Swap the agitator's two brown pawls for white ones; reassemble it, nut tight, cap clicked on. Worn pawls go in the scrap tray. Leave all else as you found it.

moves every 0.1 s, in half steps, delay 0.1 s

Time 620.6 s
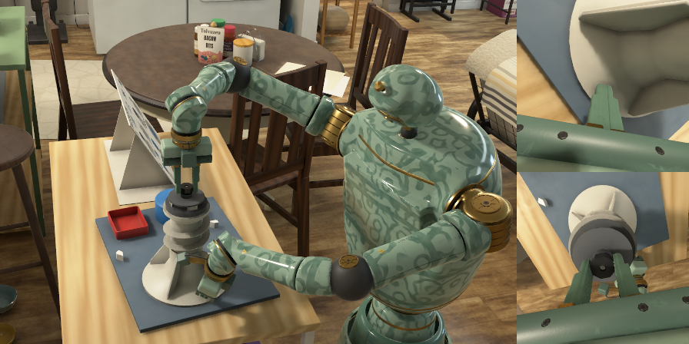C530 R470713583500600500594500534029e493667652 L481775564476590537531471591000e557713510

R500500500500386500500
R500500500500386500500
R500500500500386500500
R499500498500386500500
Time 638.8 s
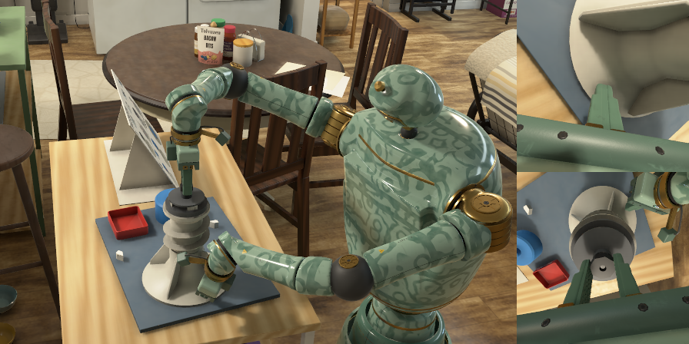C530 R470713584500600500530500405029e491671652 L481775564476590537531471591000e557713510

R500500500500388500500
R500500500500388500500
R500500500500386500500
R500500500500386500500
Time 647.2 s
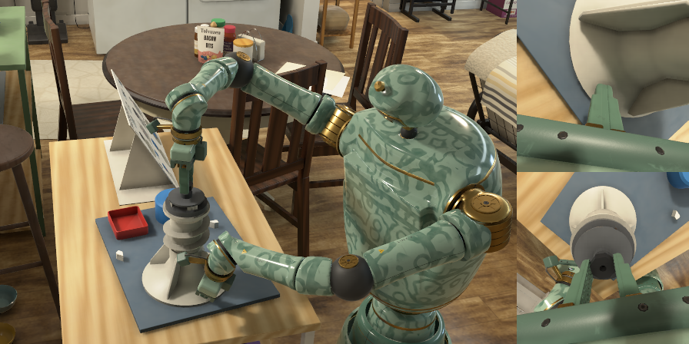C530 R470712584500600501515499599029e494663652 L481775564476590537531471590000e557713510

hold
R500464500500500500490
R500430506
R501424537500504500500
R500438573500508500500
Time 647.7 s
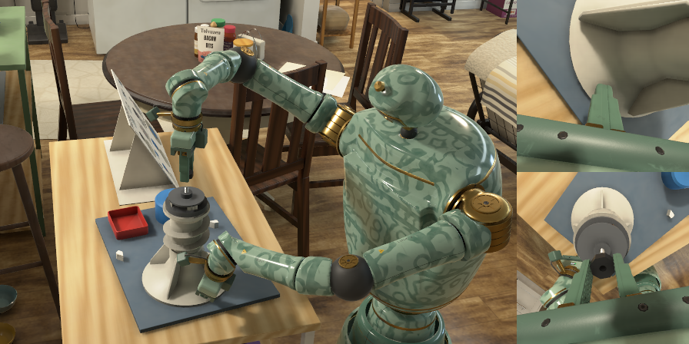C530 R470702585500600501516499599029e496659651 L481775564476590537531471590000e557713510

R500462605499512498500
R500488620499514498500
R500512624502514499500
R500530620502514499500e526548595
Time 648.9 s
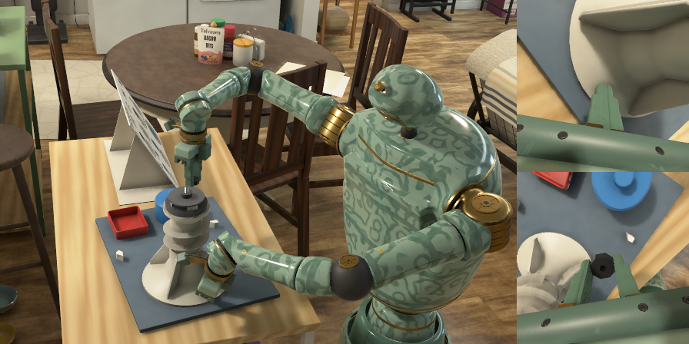C530 R470739629500600501545499589029e506684691 L481775564476590537531471591000e557713510

R500620500498512501500
R501616502501512502500
R501602502501508502500
R498584501498504501500
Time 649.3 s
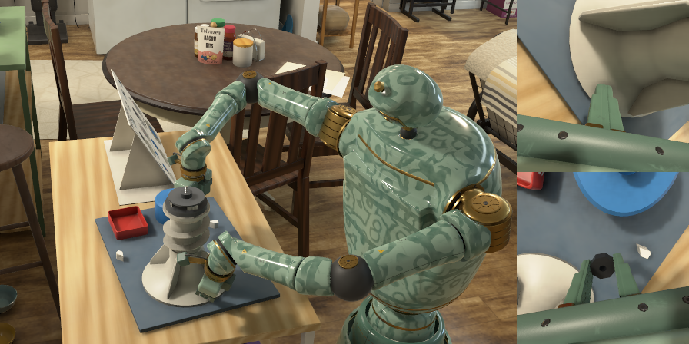C530 R470766629500600501553499585029e505691690 L481775564476590537531471591000e557713510

R497560499498502501500
R500538500
R500518500
hold
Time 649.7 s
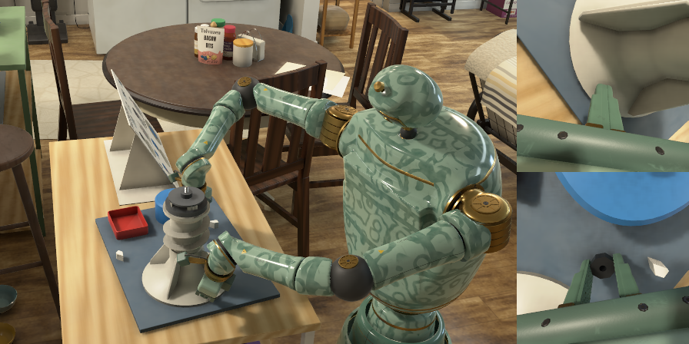C530 R470778629500600500554499584029e503695688 L481775564476590537531471591000e557713510

hold
R500500500
R500504500
R500506500
R500506500
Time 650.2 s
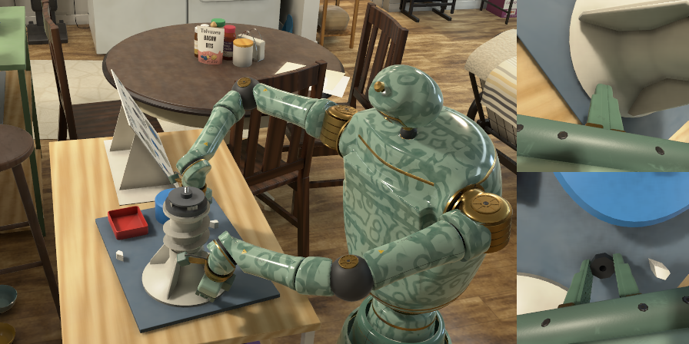C530 R470778629500600500554500584029e503695688 L481775564476590537531471591000e557713510

R498506501
R500500500 L500500500
hold
hold
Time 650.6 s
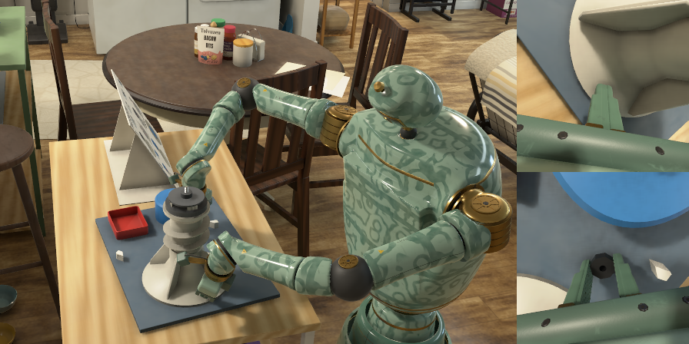C530 R470779629500600500554500584029e503695688 L481775564476590537531471591000e557713510

hold
R500500500
hold
R500500500500500500511
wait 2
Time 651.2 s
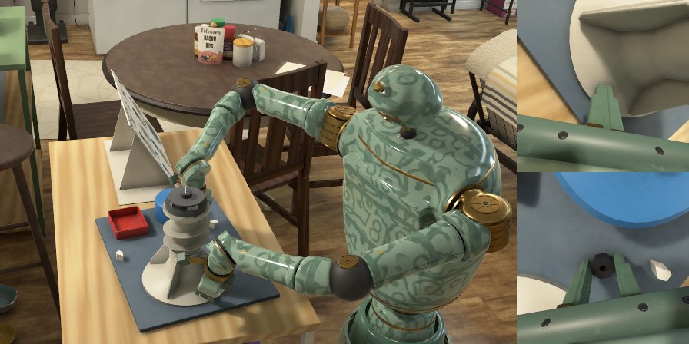C530 R470779629500600500554500584040e503695688 L481775564476590537531471591000e557713510

hold
R500498500
R501474497
R501438491
R501408477
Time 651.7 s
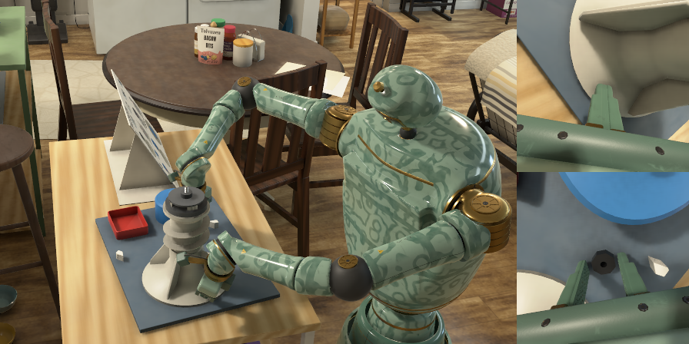C530 R470775629500600500554500584040e503695688 L481775564476590537531471591000e557713510

R500392460
R501384449
R499382446
R499384446e481446460
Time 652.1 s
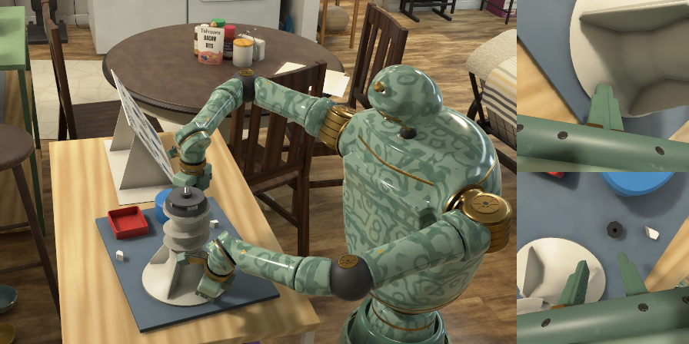C530 R470750620500600500554500584040e502688686 L481775564476590537531471591000e557713510

R501386445e483442453
R501384445e487440452
R501386445
R499388437
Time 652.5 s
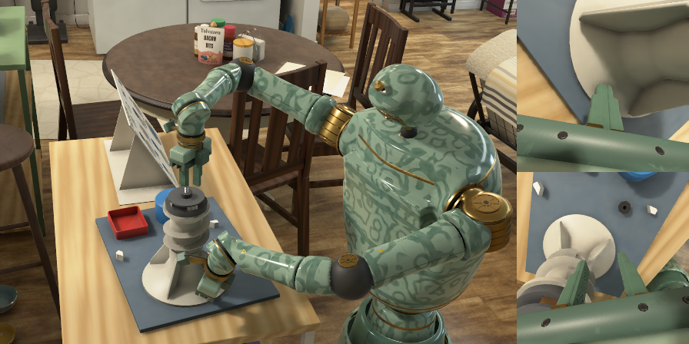C530 R470725608500600501554500584040e498676676 L481775564476590537531471591000e557713511

R501394430
R502424422
R500462416
R499500431
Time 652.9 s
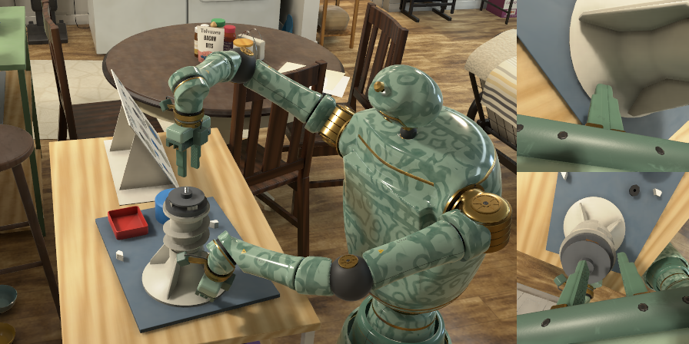C530 R470705591500600501554499584040e496663661 L481775564476590537531471591000e557713510

R499524458
R499526484
R501512496
hold
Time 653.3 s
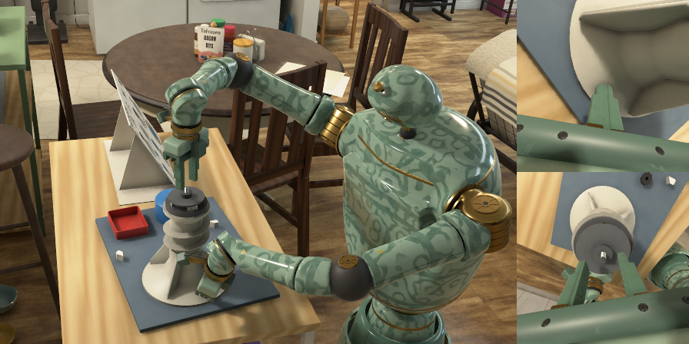C530 R470709583500600501554499584040e494663651 L481775564476590537531471591000e557713510

hold
R499504504
R497512505
R499526504
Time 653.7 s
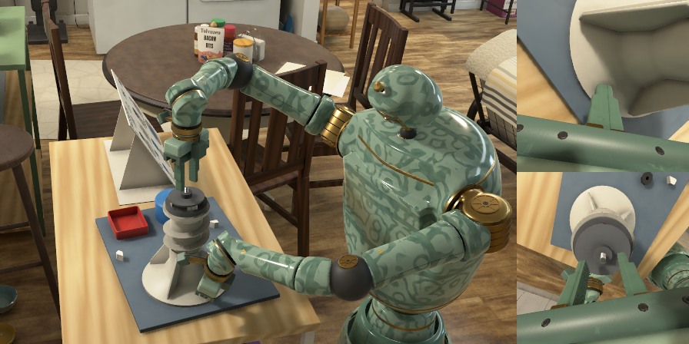C530 R470710584500600501554499584040e494664652 L481775564476590537531471591000e557713510

R501534502
R500528500
R500518500
hold
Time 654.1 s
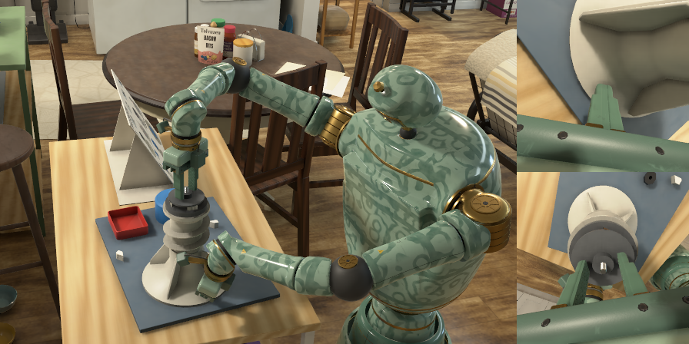C530 R470716584500600501554499584040e493667653 L481775564476590537531471591000e557713510

hold
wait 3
R503498501
hold
hold
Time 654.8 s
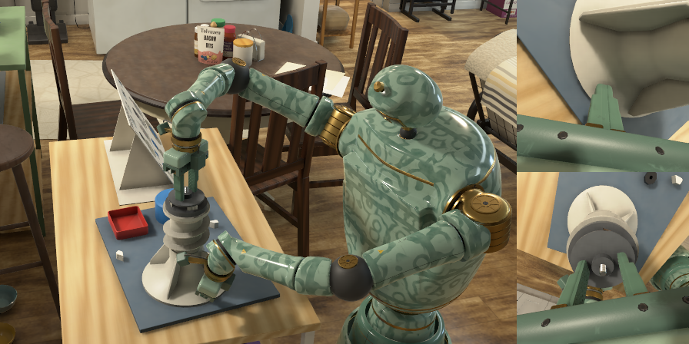C530 R470716584500600501554499584040e493668653 L481775564476590537531471591000e557713510

hold
R500498500500500500478
hold
R502500499
hold
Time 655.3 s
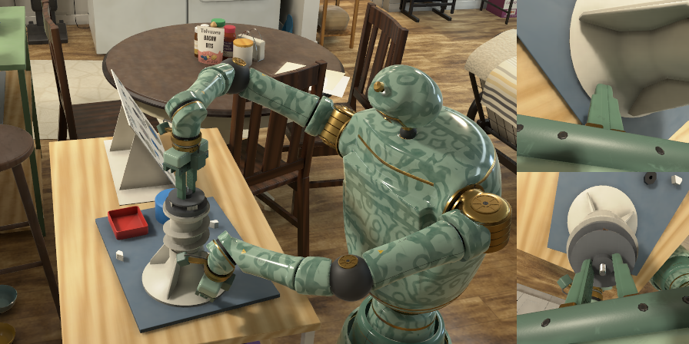C530 R470716584500600501554499584026e493668653 L481775564476590537531471591000e557713510

R503480503
R506446506
R524436530
R551454568500500500500
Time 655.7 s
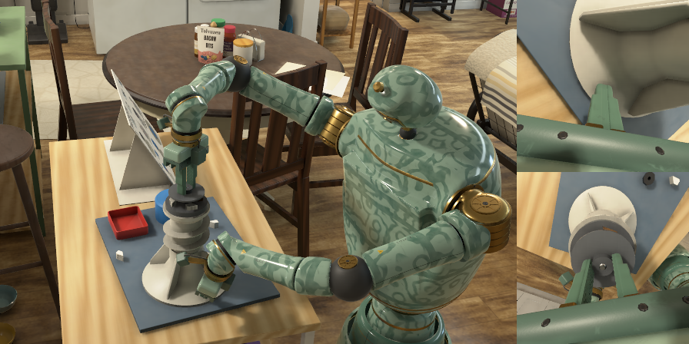C530 R470711584500600500554500584026e494665653 L481775564476590537531471590000e557713510

R563492593
R562538589
R553576575
R542600558
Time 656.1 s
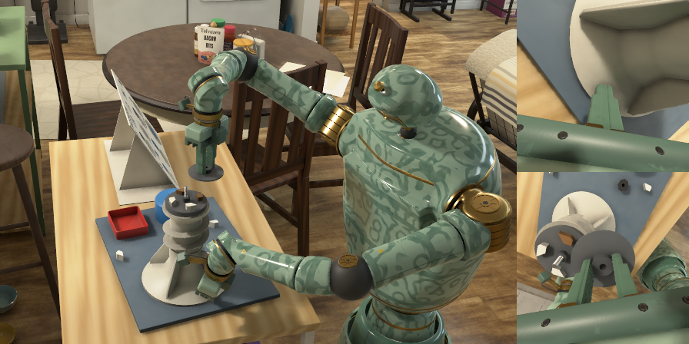C530 R481710601499600500554501584026e499667671 L481775565476590537531471590000e557713511

R534612546
R529616539
R527616538
R526616536
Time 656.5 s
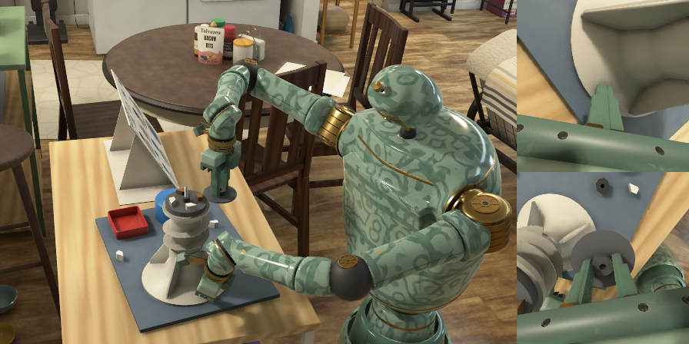C530 R489734612500600501554500584026e502681684 L481775564476590537531471591000e557713510

R526614536
R524614536
R520602529e511528515
R515588520
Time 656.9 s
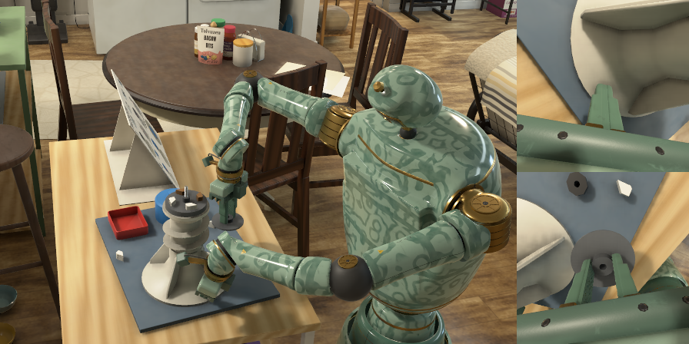C530 R494760620500600500554500584026e505692691 L481775564476590537531471591000e557713510

R507568510
R504548505
R501526502
R501510502
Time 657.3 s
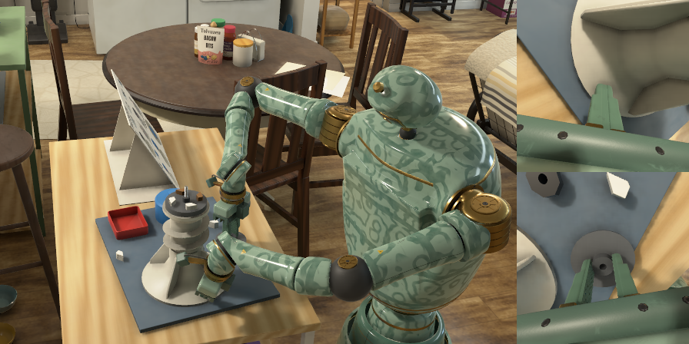C530 R496777623500600500554500584026e505696691 L481775564476590537531471591000e557713510

hold
hold
R503500501500500500510
hold
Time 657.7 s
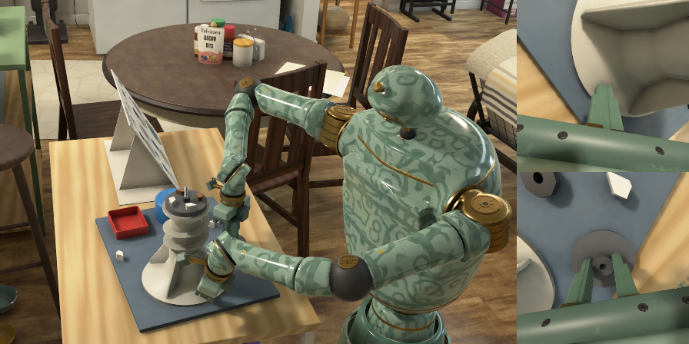C530 R496778623500600500554500584026e505696691 L481775564476590537531471591000e557713510

hold
R500498500
R499480496
R498446492500502500500
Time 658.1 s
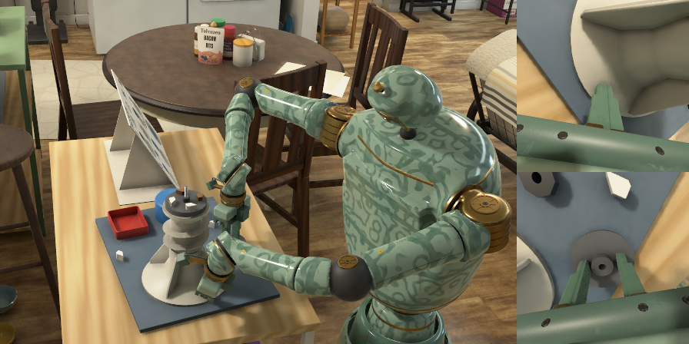C530 R496777623500600500554500584036e505696691 L481775564476590537531471591000e557713510

R493416483500508500500
R486396471500514500500
R481384462500520500500e483458474
R481382460500526500500e479450467
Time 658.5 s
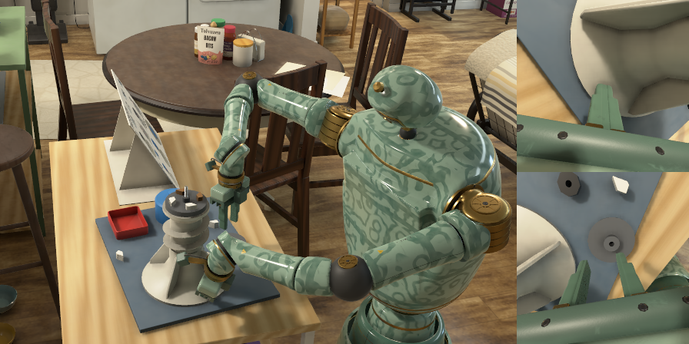C530 R494758618500600500560500580036e505692691 L481775564476590537531471591000e557714510

R480382458500528500500
R478384459502526499500
R478382459500526500500
R480382458500528500500
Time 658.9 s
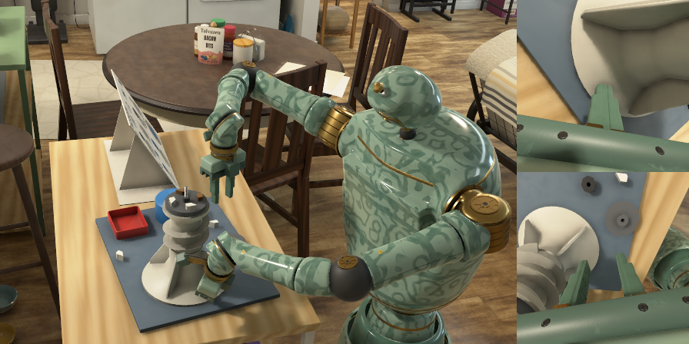C530 R489732609500600501575500566036e501681683 L481775564476590537531471591000e557714510

R478384452500528500500
R474392443500526500500
R467416435500526500500
R462454428500524500500
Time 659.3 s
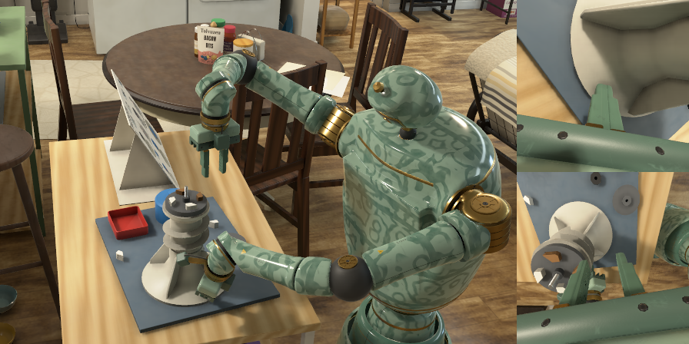C530 R484708598500600501587500549036e498668671 L481775564476590537531471591000e557714510

R467492437500518500500
R480520458499510503500
R489526480499504503500
R496512493
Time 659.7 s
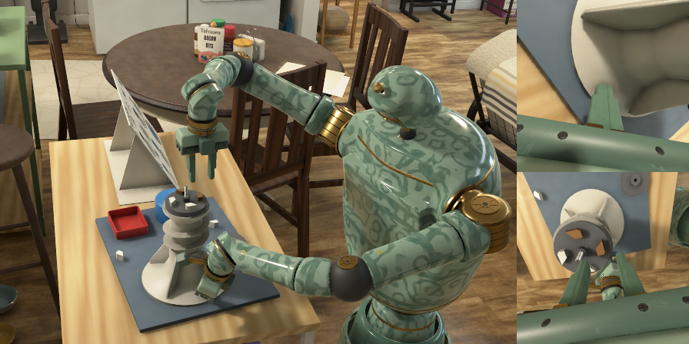C530 R478708587500600501592500539036e495665657 L481775564476590537531471591000e557714510

R499502498
hold
hold
R503498501500500500485
hold
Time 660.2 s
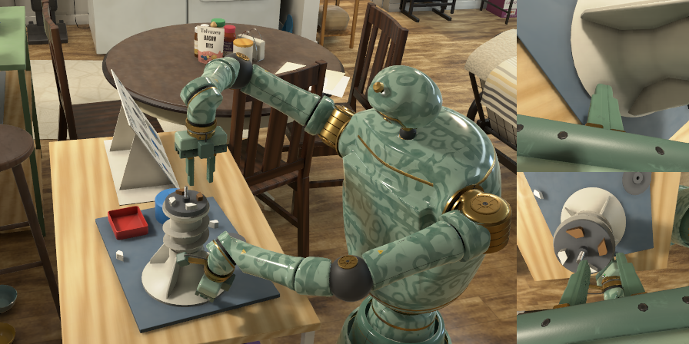C530 R478709586500600500592500539036e494666657 L481775564476590537531471591000e557714510

hold
R500500500
R499504503500498500500
R500510506500496500500
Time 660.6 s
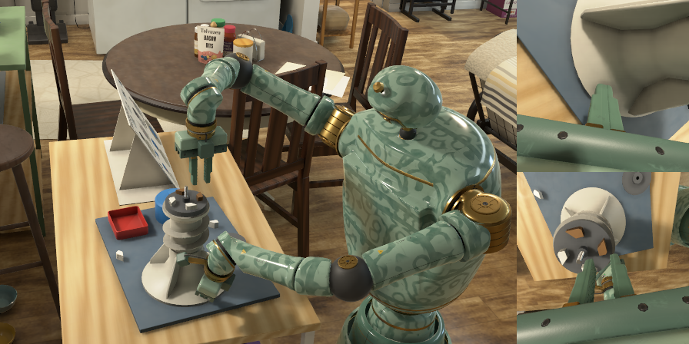C530 R478709586500600501592500539021e494666657 L481775564476590537531471591000e557714510

R500526506
R499550504500498500500
R501552502
R502536499
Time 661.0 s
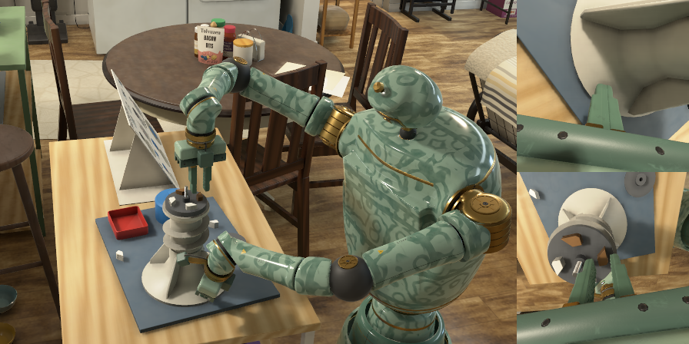C530 R477717587500600501591500541021e493669658 L481775564476590537531471591000e557714510

R502518499
hold
hold
hold
R501498502500500500486
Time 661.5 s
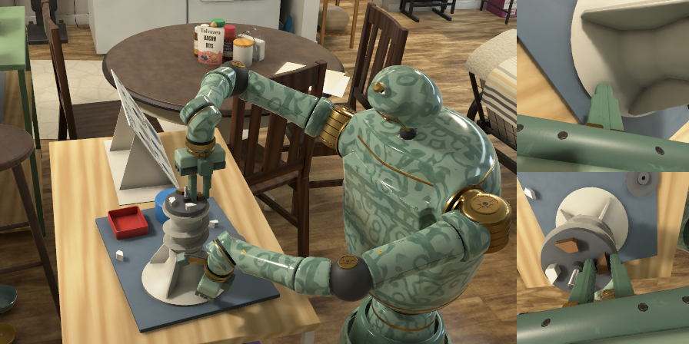C530 R477721587500600501591500541021e492672659 L481775564476590537531471591000e557714510

hold
hold
hold
R502478499
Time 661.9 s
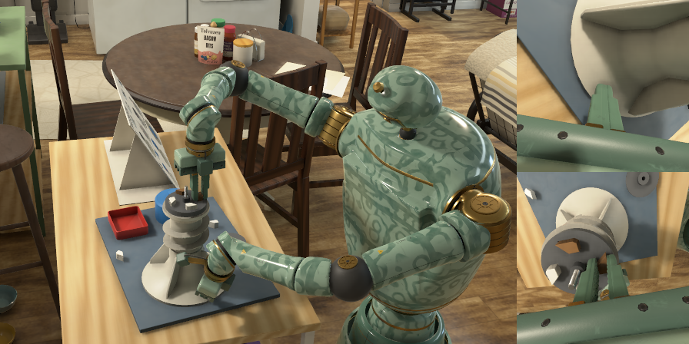C530 R477720587500600501591500541013e493672659 L481775564476590537531471591000e557714510

R502444499
R488426514
R462430544
R436456569
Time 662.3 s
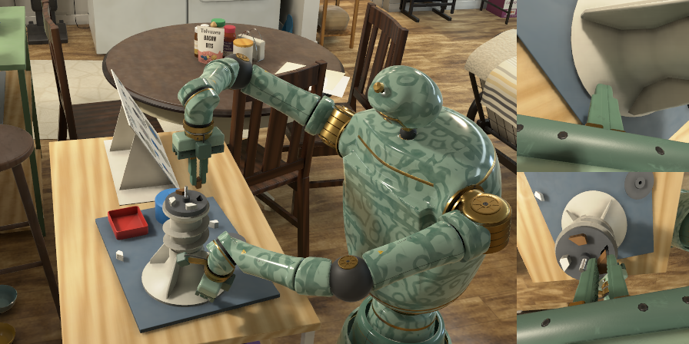C530 R475708590500600500591500541013e494667659 L481775564476590537531471590000e557713510

R420490584
R413514591
R413524591
R415534590
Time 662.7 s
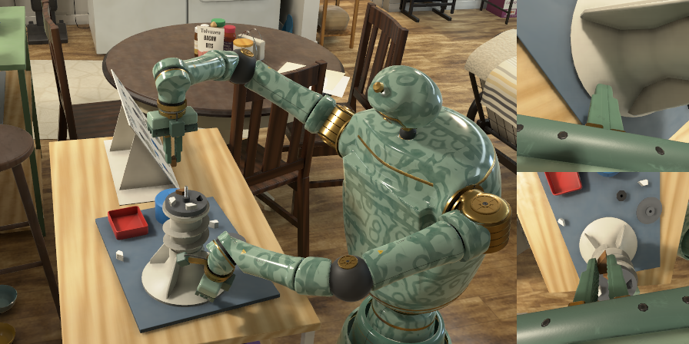C530 R457707608501600500591500541013e497666666 L481775564476590537531471591000e557714510

R421550586
R428570578
R436588569
R446600559
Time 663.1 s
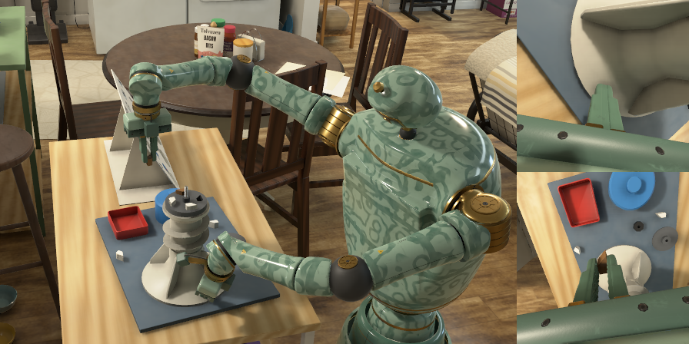C530 R440719626501600500591499541013e497672671 L481775564476590537531471591000e557714510

R454608553
R457612549
R458614547503500501500
R461606542
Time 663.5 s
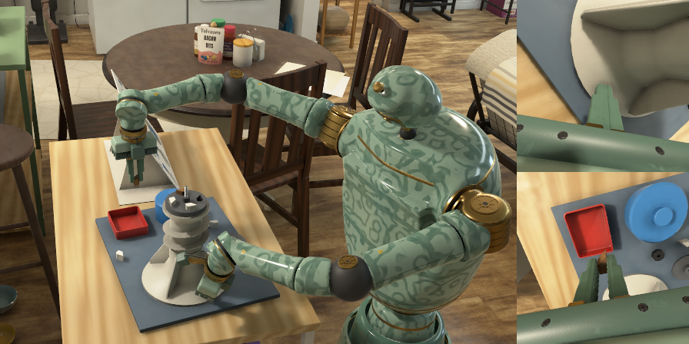C530 R429743637501600500591499541013e494683671 L481775564476590537531471591000e557713510

R467594536
R477578526
R487562517
R494540508
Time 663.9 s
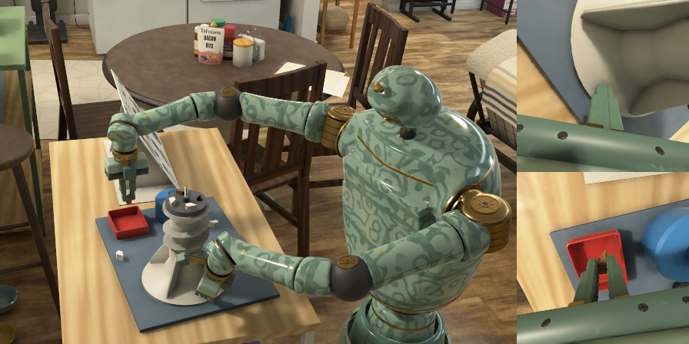C530 R422762644501600501591499541013e491694666 L481775564476590537531471591000e557713510

R499516503
hold
hold
R505510484
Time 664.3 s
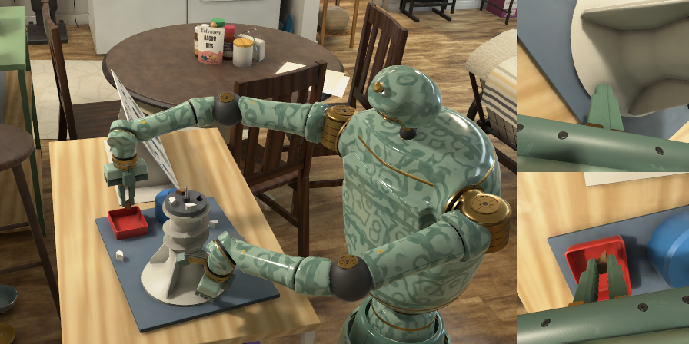C530 R422766644500600501591500541013e490697664 L481775564476590537531471591000e557713510

R508522472
R504532480
R500538494
R501530502
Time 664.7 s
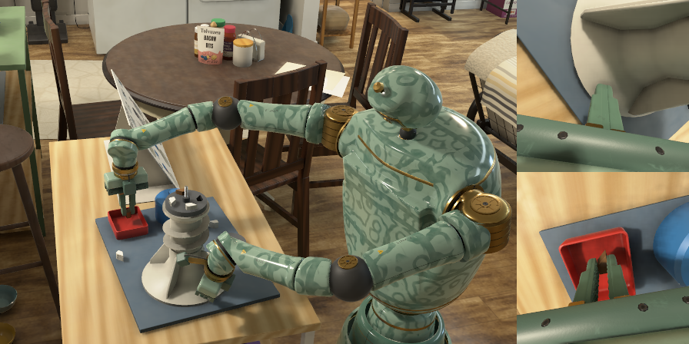C530 R423772640501600501591499541013e490699662 L481775564476590537531471591000e557714510

R503514501501500502500
R502502499
hold
hold
R500500500500500500514
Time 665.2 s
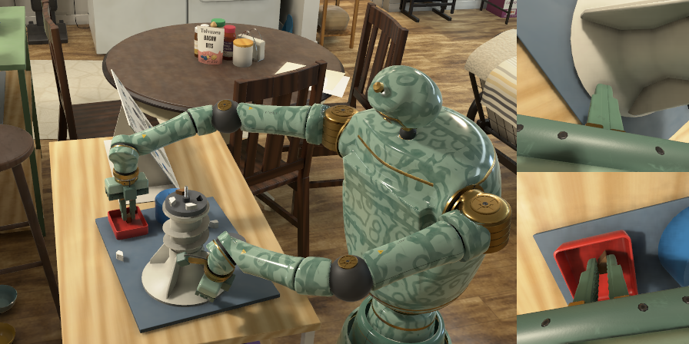C530 R423775640500600501591500541013e490701662 L481775564476590537531471591000e557714510

hold
hold
hold
R504492501
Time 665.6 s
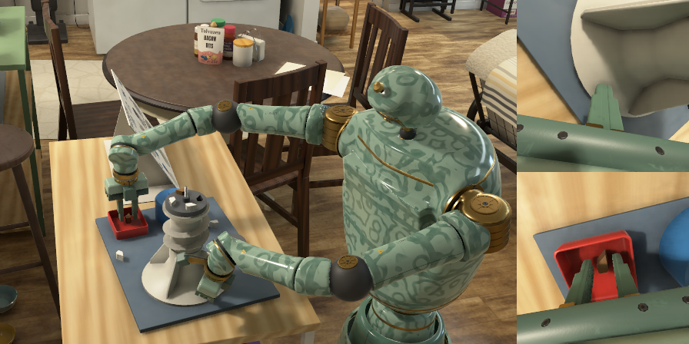C530 R423775640500600501591500541027e490701661 L481775564476590537531471591000e557714510

R512466498500502500500
R526438496498508501500
R557430494498532501500e528450573
R587434491500556500500
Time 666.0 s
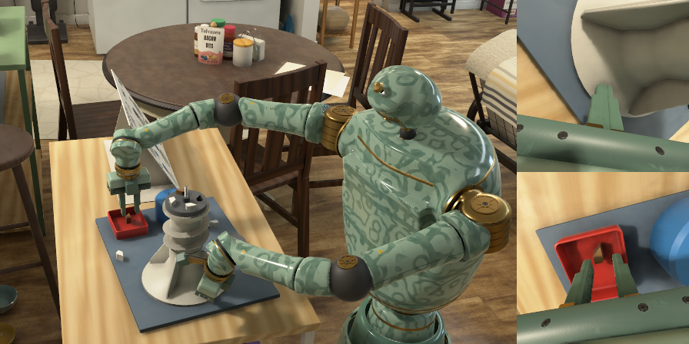C530 R425768640499600501592500538027e491696667 L481775564476590537531471591000e557713510

R606442489499572498500
R612448489499582498500
R618464494499584498500
R623482498499584498500
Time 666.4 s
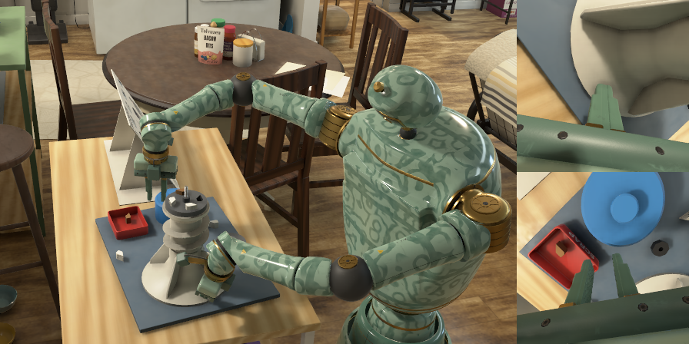C530 R446755638499600501599501488027e501690686 L481775564476590537531471590000e557713510

R620510508500584500500
R614536514499584498500
R599548515497582499500
R580548514499574498500
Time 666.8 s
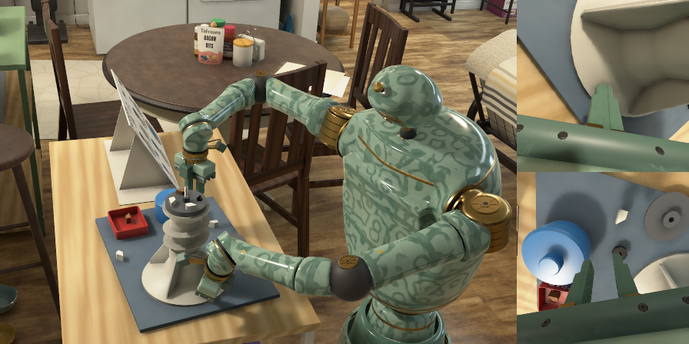C530 R472757640499600501573501431027e514695700 L481775564476590537531471590000e557714510

R554546510499548498500
R529542505499522498500
R511526503
hold
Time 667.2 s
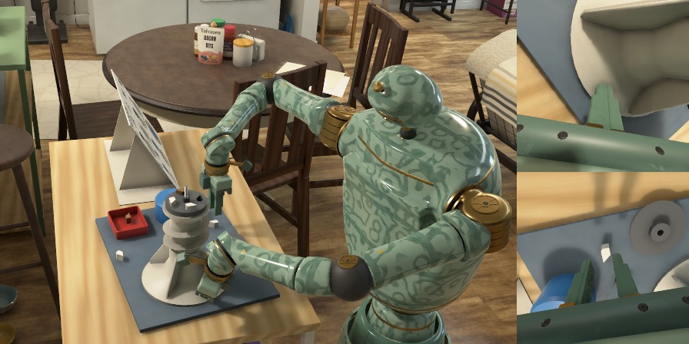C530 R484767642500600501542501409027e520697704 L481775564476590537531471591000e557713510

R502498499500500500500
hold
R500500500
R496504495
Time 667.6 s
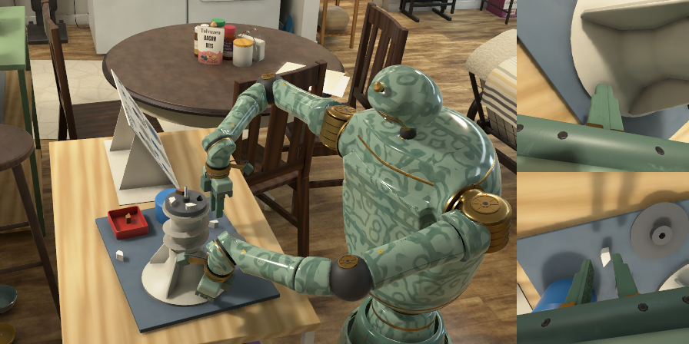C530 R485768642500600501541501409027e520697704 L481775564476590537531471591000e557713510

R494510489
R495524491
R497536499
R501530502
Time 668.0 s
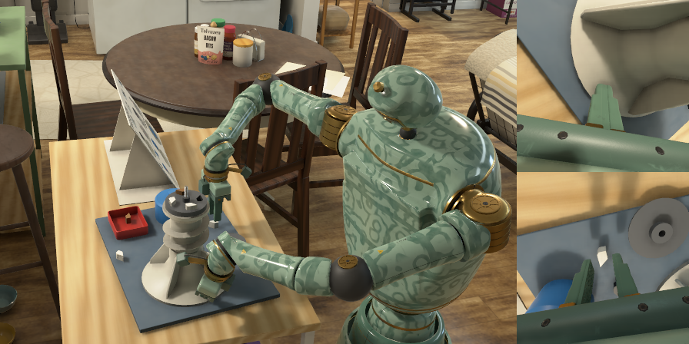C530 R484771640500600501541501409027e517697702 L481775564476590537531471591000e557713510

R503518501
hold
R500500500
hold
